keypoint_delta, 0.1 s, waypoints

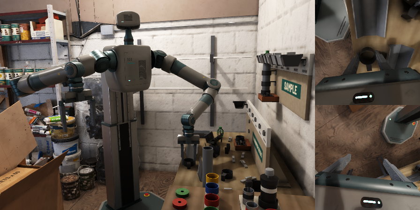R -372 299 1131, 0 100 0, 74 0 67, 128. L 170 624 1428, -1 99 -12, 100 0 -9, 58. Base. Camera 640, -1 18 98, 100 3 0

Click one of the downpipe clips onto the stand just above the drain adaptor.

R500500500500500500500500500 L501474503492499500507500499 B500500500
